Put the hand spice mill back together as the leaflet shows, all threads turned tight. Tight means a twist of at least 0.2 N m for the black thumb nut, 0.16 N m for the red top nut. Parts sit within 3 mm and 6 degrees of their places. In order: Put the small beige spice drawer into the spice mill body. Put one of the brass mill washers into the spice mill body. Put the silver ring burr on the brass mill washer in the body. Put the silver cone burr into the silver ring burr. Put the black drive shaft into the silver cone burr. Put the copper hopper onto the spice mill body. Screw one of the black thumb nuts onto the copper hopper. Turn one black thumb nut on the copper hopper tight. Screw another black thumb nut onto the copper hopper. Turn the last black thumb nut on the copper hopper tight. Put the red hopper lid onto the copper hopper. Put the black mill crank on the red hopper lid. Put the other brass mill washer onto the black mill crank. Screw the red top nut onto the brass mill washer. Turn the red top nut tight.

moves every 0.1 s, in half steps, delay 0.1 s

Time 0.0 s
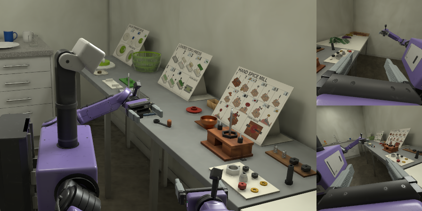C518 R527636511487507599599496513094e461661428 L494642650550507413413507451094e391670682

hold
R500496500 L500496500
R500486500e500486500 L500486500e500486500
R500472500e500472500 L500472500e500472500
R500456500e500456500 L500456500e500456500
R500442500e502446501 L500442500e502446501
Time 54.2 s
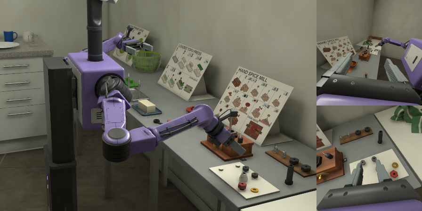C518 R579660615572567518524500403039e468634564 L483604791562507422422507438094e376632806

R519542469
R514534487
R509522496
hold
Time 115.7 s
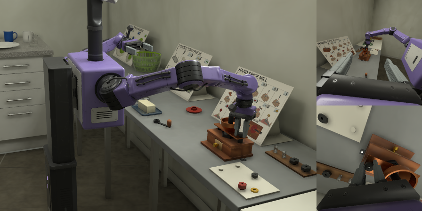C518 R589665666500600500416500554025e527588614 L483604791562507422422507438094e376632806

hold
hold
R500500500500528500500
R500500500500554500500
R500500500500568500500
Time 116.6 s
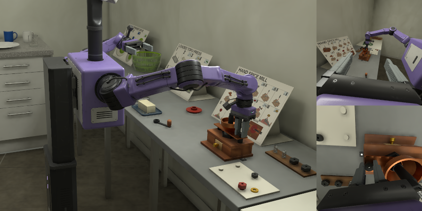C518 R589665666500600500440500580025e527588615 L483604791562507422422507438094e376632806

hold
hold
R500500500500502500510
R500500500500500500505
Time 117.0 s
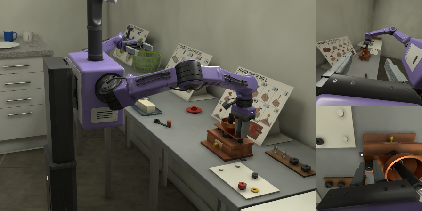C518 R589665666500600500443500582025e527588615 L483604791562507422422507438094e376632806

hold
R500500500500500500500
R500498500
R500488500
R498474499
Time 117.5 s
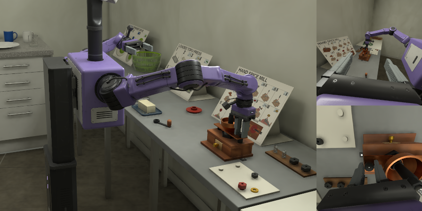C518 R589665666500600500444500583030e527588615 L483604791562507422422507438094e376632806

R500448500
R498430499
R499424497500496500500
R499434493500490500500
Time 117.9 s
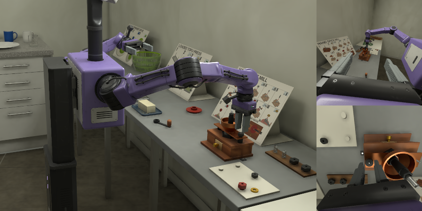C518 R589658666500600500444500583030e526585614 L483604791562507422422507438094e376632806

R501458485500476500500
R503480477500460500500
R504500466500442500500
R506510458500428500511
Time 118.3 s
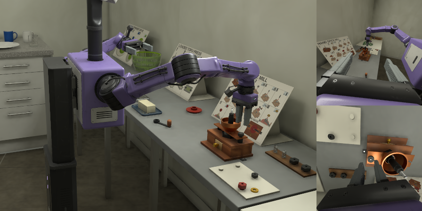C518 R589651664500600500433500574030e524582613 L483604791562507422422507438094e376632806

R506516451500418500500
R507516449500412500500
R507518449500410500500
R507518449500410500500
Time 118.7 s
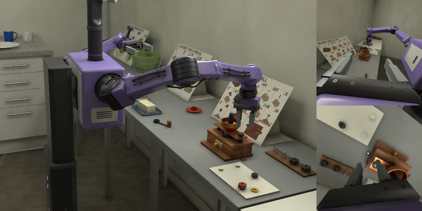C518 R590653656500600500408500539041e523584609 L483604791562507422422507438094e376632806

R505518448500410500500
R506518446498410499500
R506516446498408499500
R506518446498408499500
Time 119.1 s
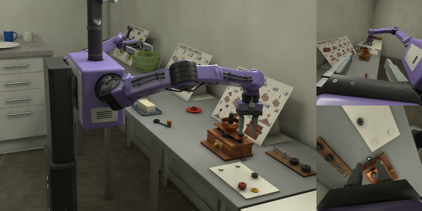C518 R591656648500600500400500491041e522586604 L483604791562507422422507438094e376632806

R507518449500408500500
R507518449500410500500
R507518449500410500500
R506518446500410500500
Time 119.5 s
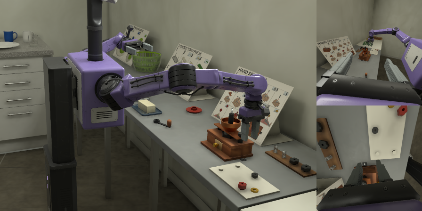C518 R592659640500600500417500444041e520587600 L483604791562507422422507438094e376632806

R506518446498408499500
R506518446498408499500
R508518447498408499500
R508518447500408500500
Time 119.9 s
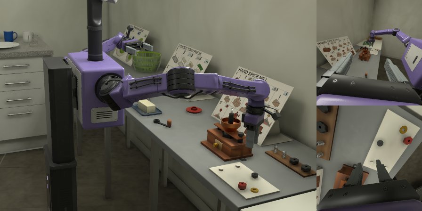C518 R593662632500600500454500411041e519589597 L483604791562507422422507438094e376632806

R505518448500410500500
R505516448500410500500
R505516448500412500500
R506516451500416500500
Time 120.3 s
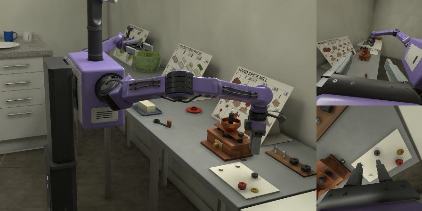C518 R594664624500600500501500400041e518591594 L483604791562507422422507438094e376632806

R505524460500428500500
R503532468500444500500
R502540479500462500500
R502544488500478500500
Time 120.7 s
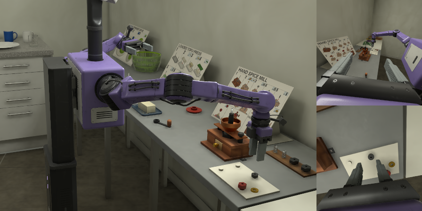C518 R595668617500600500539500408041e517594592 L483604791562507422422507438094e376632806

R500536496
R501528498
hold
hold
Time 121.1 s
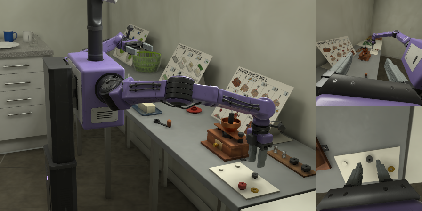C518 R595674616500600500545500411041e518596592 L483604791562507422422507438094e376632806

hold
hold
R500510500
R500522500
R500540500
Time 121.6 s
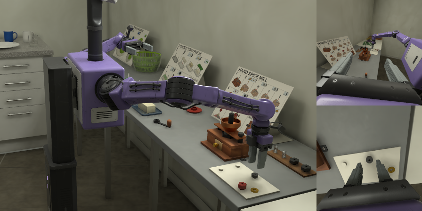C518 R595676616500600500545500411041e519597592 L483604791562507422422507438094e376632806

R501550498498500499500
R501552498
R501546498
R500534500
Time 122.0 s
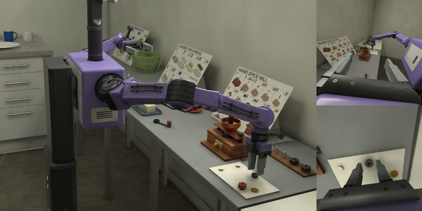C518 R595682616500600500545500411041e520599592 L483604791562507422422507438094e376632806

R500524500
hold
R500506500
hold
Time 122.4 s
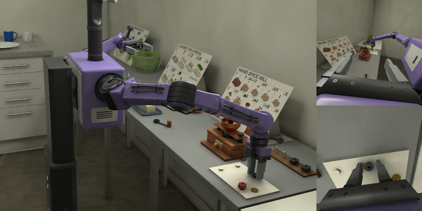C518 R595686616500600500545500411041e521601593 L483604791562507422422507438094e376632806

R500502500500500500480
hold
hold
R500500500500500500494
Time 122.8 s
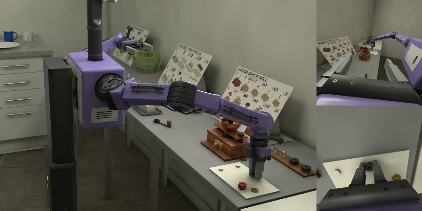C518 R595686616500600500545500411025e521601593 L483604791562507422422507438094e376632806

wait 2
R500488500
R499476502500498500500
R495452504500496500500
R491438509500492500500
R484432521500482500500
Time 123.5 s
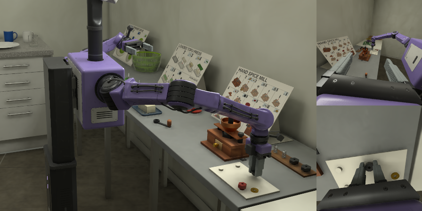C518 R595682616500600500546500411025e520600593 L483604791562507422422507438094e376632806

R472440535500470500500
R459446555499452502500
R446448571499438502500
R435444588499426502500
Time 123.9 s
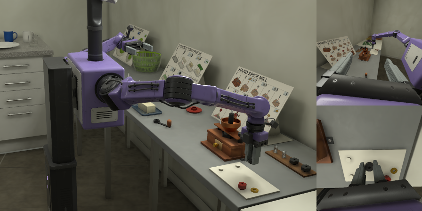C518 R591673622501600500560499420025e517595590 L483604791562507422422507438094e376632806

R428440598501418503500
R423436602502412501500
R421434605501410503500e486458509
R421434605502410501500e490456515
